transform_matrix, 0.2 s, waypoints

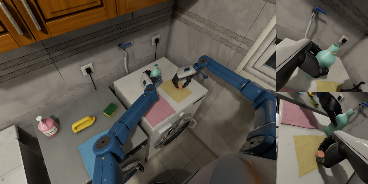R 650 -647 33, -1 0 -100, 68 74 0, 30, tips 22 39 177, 34 89 178, 9 92 178, -14 57 86, -30 57 78. L 805 -495 115, 23 -87 -44, -97 -25 0, 55, tips 22 -28 176, 30 -105 178, 6 -105 178, -18 -103 173, -39 -102 155. Camera 210 100 949, 51 -36 -78, -59 -81 0
right matrix: -0.736 0.677 -0.007 0.650 0.677 0.736 0.003 -0.647 0.007 -0.002 -1.000 0.033; gripper: 0.030; thumb: 0.022 0.039 0.177; index: 0.034 0.089 0.178; middle: 0.009 0.092 0.178; ring: -0.014 0.057 0.086; little: -0.030 0.057 0.078
left matrix: 0.106 -0.968 0.228 0.805 -0.423 -0.251 -0.870 -0.495 0.900 -0.004 -0.436 0.115; gripper: 0.055; thumb: 0.022 -0.028 0.176; index: 0.030 -0.105 0.178; middle: 0.006 -0.105 0.178; ring: -0.018 -0.103 0.173; little: -0.039 -0.102 0.155

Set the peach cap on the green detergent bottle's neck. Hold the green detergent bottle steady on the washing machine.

right matrix: -0.736 0.677 -0.007 0.650 0.677 0.736 0.003 -0.647 0.008 -0.003 -1.000 0.033; gripper: 0.015; thumb: 0.023 0.062 0.171; index: 0.032 0.079 0.175; middle: 0.009 0.080 0.174; ring: -0.014 0.058 0.083; little: -0.029 0.057 0.076
left matrix: 0.107 -0.968 0.227 0.805 -0.423 -0.251 -0.871 -0.493 0.900 -0.003 -0.436 0.115; gripper: 0.041; thumb: 0.024 -0.059 0.169; index: 0.029 -0.087 0.175; middle: 0.006 -0.095 0.176; ring: -0.017 -0.100 0.172; little: -0.039 -0.101 0.155
